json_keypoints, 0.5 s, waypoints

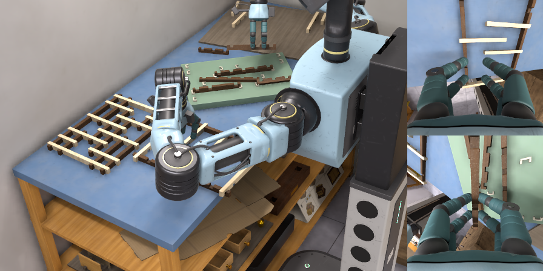R 461 -337 955, -19 36 -91, 46 -79 -41, 6, tips 19 -11 130, 19 11 130, -19 11 131, -19 -11 131. L 387 203 944, 8 -23 -97, -1 -97 23, 24, tips 19 20 131, 19 -20 131, -19 -20 131, -19 20 131. Base. Camera -421 1205 1911, 48 -64 -60, -83 -56 -6
{"right": {"points": [484.3, -380.7, 1064.8, 455.2, -326.7, 960.8, 467.2, -347.2, 950.0], "thumb": [18.6, -10.9, 130.3], "index": [18.6, 11.5, 130.2], "middle": [-18.6, 11.3, 131.3], "ring": [-18.6, -10.9, 131.4]}, "left": {"points": [378.1, 229.8, 1060.6, 387.0, 181.4, 949.0, 387.5, 224.1, 939.1], "thumb": [18.6, 20.4, 130.9], "index": [18.6, -19.6, 131.4], "middle": [-18.6, -20.2, 131.1], "ring": [-18.6, 20.1, 131.0]}, "base": [0.0, 0.0, 0.000]}

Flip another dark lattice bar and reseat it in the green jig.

{"right": {"points": [484.6, -428.4, 1004.5, 476.8, -415.2, 885.1, 489.8, -430.3, 884.2], "thumb": [18.6, 0.0, 125.4], "index": [18.6, -6.6, 120.7], "middle": [-18.6, -9.2, 121.4], "ring": [-18.6, 10.2, 120.5]}, "left": {"points": [373.3, 218.4, 1041.3, 383.5, 189.7, 923.2, 384.0, 233.6, 920.8], "thumb": [18.6, 20.0, 130.9], "index": [18.6, -19.6, 131.3], "middle": [-18.6, -20.3, 131.1], "ring": [-18.6, 19.2, 130.9]}, "base": [0.0, 0.1, 0.000]}
